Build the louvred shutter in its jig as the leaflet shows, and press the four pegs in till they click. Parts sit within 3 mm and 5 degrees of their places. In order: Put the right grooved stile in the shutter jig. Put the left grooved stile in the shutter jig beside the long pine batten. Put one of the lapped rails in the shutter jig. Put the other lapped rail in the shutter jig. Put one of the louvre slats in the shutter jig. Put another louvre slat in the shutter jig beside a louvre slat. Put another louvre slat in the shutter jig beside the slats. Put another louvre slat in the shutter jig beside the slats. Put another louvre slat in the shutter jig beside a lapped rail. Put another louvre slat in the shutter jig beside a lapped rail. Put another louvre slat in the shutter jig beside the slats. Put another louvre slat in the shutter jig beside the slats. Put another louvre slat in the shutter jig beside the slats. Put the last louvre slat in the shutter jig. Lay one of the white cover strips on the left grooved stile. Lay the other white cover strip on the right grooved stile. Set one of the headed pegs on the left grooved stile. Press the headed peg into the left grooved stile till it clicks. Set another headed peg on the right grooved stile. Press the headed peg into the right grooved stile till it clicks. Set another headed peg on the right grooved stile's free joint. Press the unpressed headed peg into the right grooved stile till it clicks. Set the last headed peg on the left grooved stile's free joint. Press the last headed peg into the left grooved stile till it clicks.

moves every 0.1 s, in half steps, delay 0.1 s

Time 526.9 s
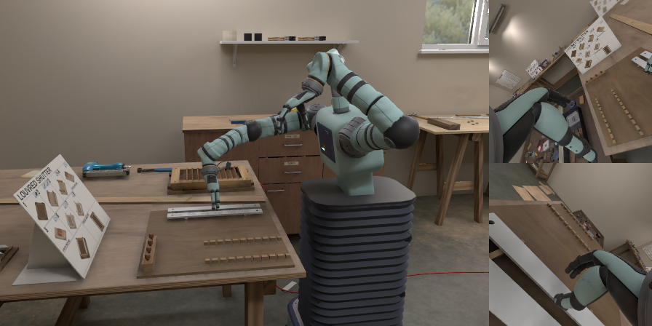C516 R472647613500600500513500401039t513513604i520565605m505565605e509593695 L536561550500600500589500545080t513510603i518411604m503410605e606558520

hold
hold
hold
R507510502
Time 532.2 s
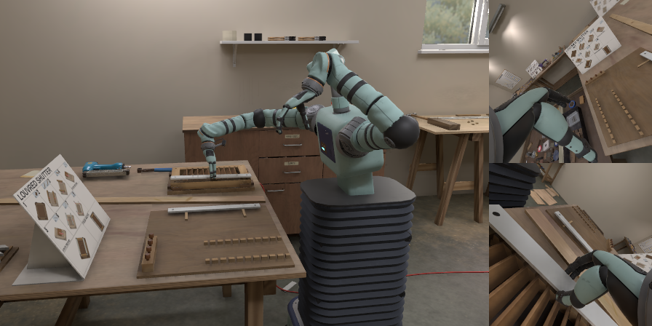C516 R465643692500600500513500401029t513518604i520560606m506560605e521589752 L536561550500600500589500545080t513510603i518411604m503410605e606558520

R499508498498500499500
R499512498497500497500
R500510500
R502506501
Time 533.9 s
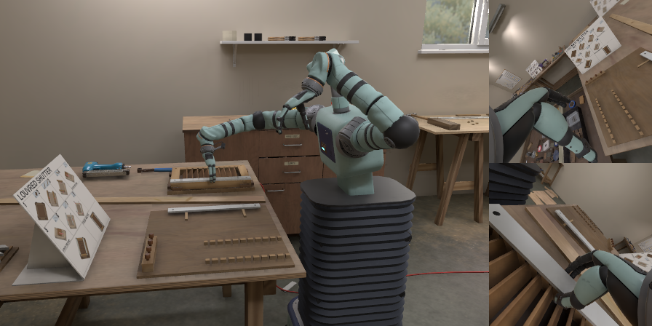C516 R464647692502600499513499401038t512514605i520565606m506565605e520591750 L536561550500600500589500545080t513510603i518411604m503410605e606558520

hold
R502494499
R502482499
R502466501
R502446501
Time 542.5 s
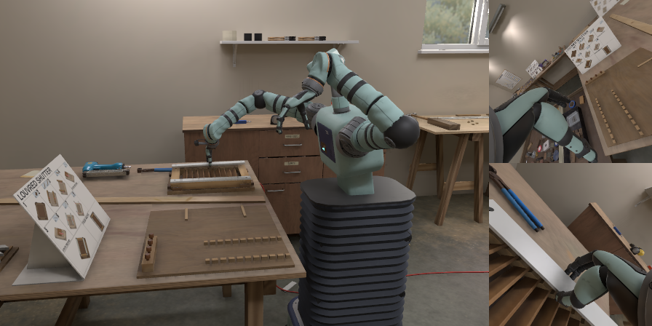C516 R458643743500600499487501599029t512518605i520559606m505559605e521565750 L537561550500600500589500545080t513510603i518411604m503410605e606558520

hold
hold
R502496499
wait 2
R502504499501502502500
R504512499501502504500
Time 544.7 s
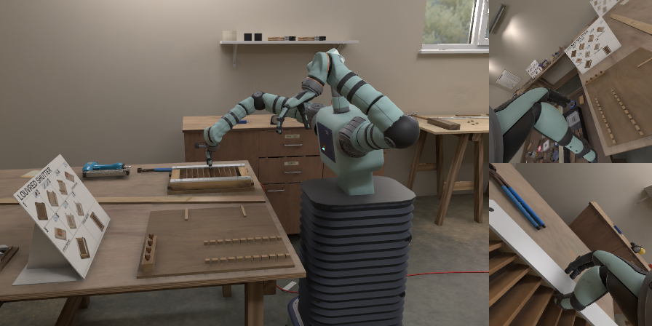C516 R458646743499600500488500599038t512513604i520564606m505564605e520567750 L536561550500600500589500545080t513510603i518411604m503410605e606558520

Rt501500500
R502490501
R502474501
R502452499
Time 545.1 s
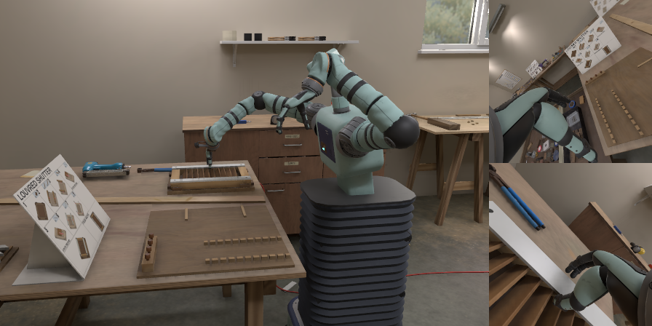C516 R458645743499600500488500599042t513512604i520567606m505566605e520567750 L536561550500600500589500545080t513510603i518411604m503410605e606558520

R502432499
R502430501
R502442501
R502462499
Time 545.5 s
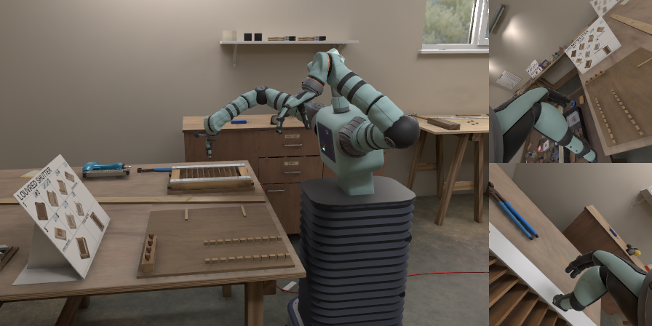C516 R458632743498600500488500599042t513512604i520567606m505566605e523561751 L537561550500600500589500545080t513510603i518411604m503410605e606558520

hold
hold
hold
R502496501
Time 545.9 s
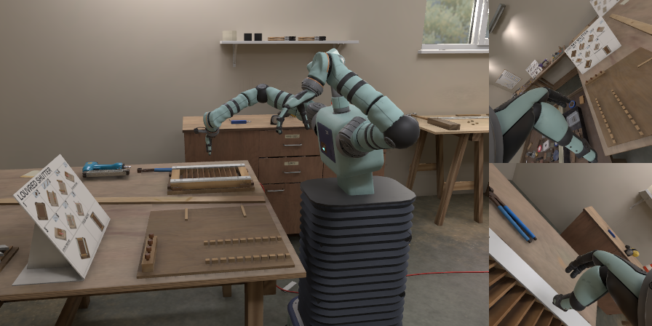C516 R458629743498600500488500599042t513512604i520567606m505566605e524559752 L536561550500600500589500545080t513510603i518411604m503410605e606558520

R502494501 L502498501
Re497500497 L502504501e502502501
Re498504499 L500514500e503508503
R502494499e499512502 L500520500e501516504
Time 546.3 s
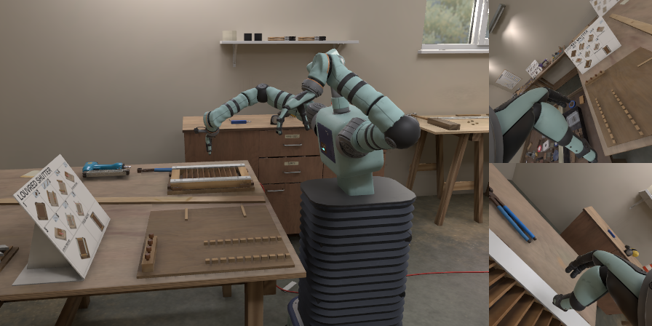C516 R458629743499600500488500599042t513512604i520567606m505566605e524558752 L536563550500600500589500545080t513510603i518411604m503410605e606558520

Re500518506 L500524500e499524504
Re500520508 L500528500e499528504
R502494501e500524508 L502532499e502532506
Re500526508 L502534501500500500500e505532509
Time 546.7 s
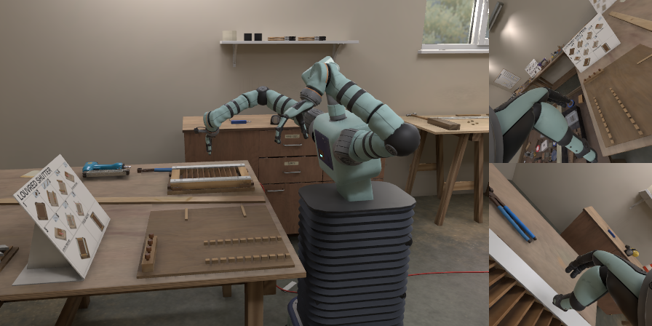C516 R458628743498600500488500599042t513512604i520567606m505566605e525562753 L536569550500600500589500545080t513510603i518411604m503410605e607563521

Re498532509 L502536501e507532510
Re498532507 L502534501e514528515
Re498532507 L504534501e523522523
R502498501e497534505 L506532500e527518530
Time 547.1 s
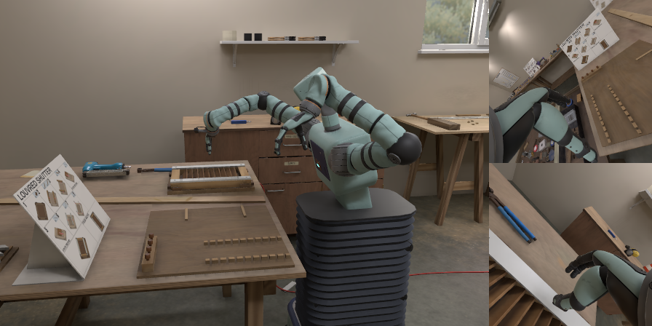C516 R458628743498600500488500599042t513512604i520567606m505566605e525568756 L535577550501600500589499545080t513510603i518411604m503410605e610570524

Re497530503 L504526501e531510537
Re494528502 L504522501e533500543
R502498499e494522500 L506516500e533494543
Re493516498 L506510500e528490542
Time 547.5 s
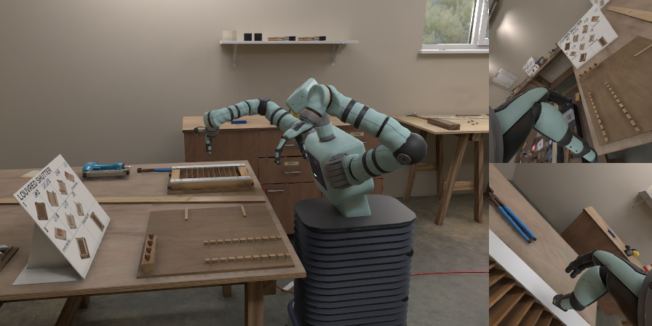C516 R457628743498600500488500599042t513512604i520567606m505566605e526575758 L536584550501600500589499545080t513510603i518411604m503410605e618573532

R502500499 L506504500e523486537
R502500499 Le513488523
hold
hold
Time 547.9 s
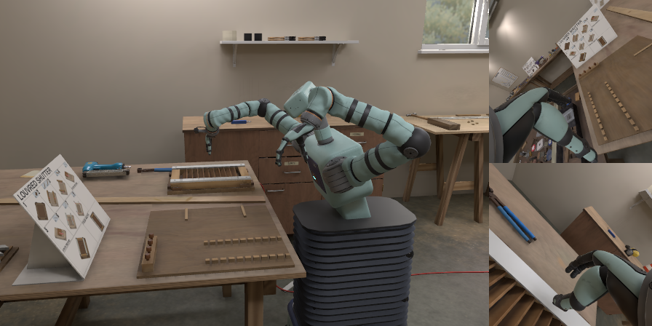C516 R458629743498600500488500599042t513512604i520567606m505566605e526577758 L537586550501600500589499545080t513510603i518411604m503410605e624570541

hold
B500502503
B502510512
B505522525
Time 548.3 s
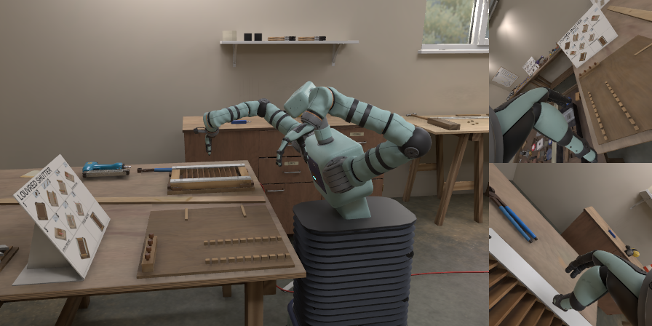C516 R457629742498600500487500599042t513512604i520567606m505566605e525577757 L537586549501600500589499546080t513510603i518411604m503410605e624570540

B506534539
B507545551
B509553560
L507498496501500502500 B509558567
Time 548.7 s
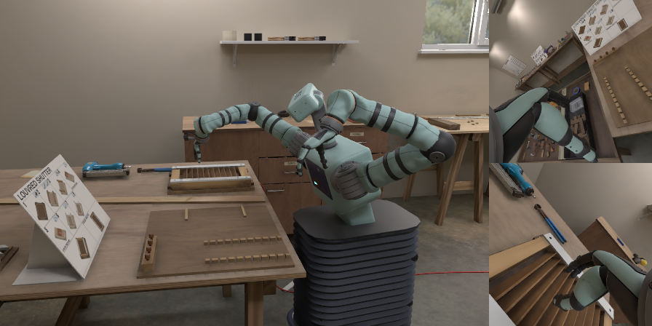C516 R446629703499600500474500597042t513512604i520567606m505566605e513577732 L551586523501600500582499557080t513510603i518411604m503410605e636571528

B509561570
L505496503 B509561570
B508559568
B508553561
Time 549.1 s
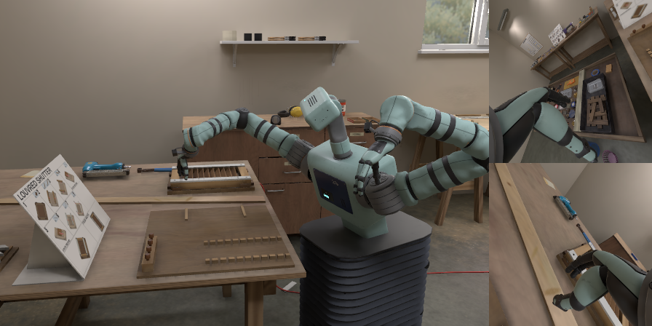C516 R439629647499600499456500590042t513512604i520567606m505566605e499577684 L576586490500600500570500571080t513510603i518411604m503410605e663571510

B508546552
B506536541
B504524528
B502511514
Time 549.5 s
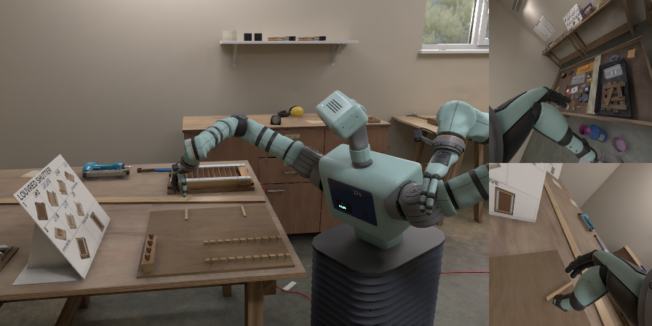C516 R443628595499600500441499581042t513512604i520567606m505566605e495577645 L606586464500600501557500582080t513510603i518411604m503410605e685570499

hold
hold
hold
hold
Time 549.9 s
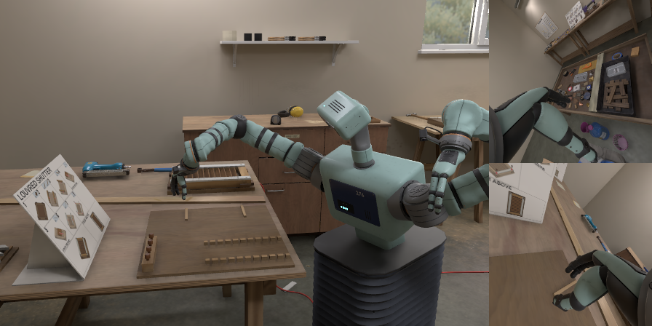C516 R443629593499600499440500580042t513512604i520567606m505566605e495577639 L607585464500600500556500583080t513510603i518411604m503410605e688570498

hold
hold
hold
R499498488500494500500t500501500i500498500m500499500
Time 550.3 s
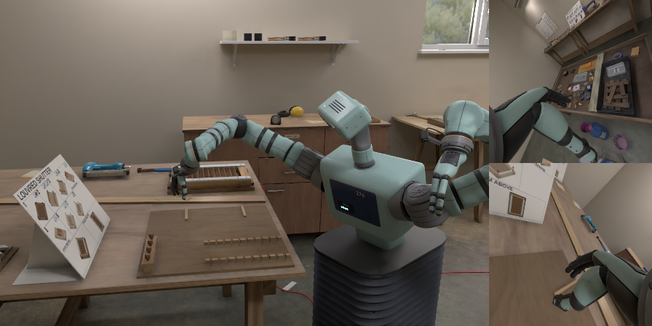C516 R444629592499600499440500580042t513512604i520567606m505566605e495577639 L608586463500600501556500583080t513510603i518411604m503410605e688570498

R495496468500486500500t500505500i500495500m500495500
R494496440500474500500t500505500i500495500
R490496411500462500500t500505500i500494500m500495500
R485498394500454500500t500504500i500494500m500495500
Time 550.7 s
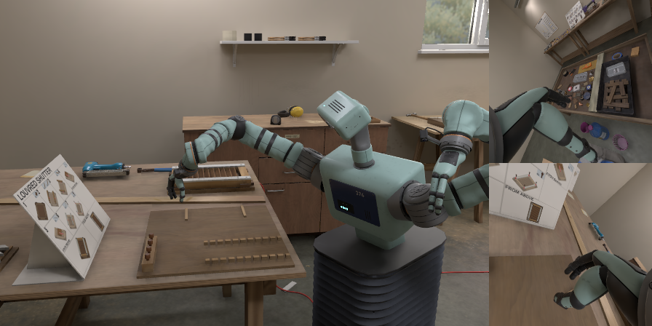C516 R442629582499600500429500570034t513516604i520562606m505562605e493577634 L607586463500600500556500583080t513510603i518411604m503410605e688570498

R482498384500448500500t500504500m500496500
R483496380498446501500t500504500
R483496380498446501500t500502500i500498500
R483496380498446501500t500507499i500496499m500496499
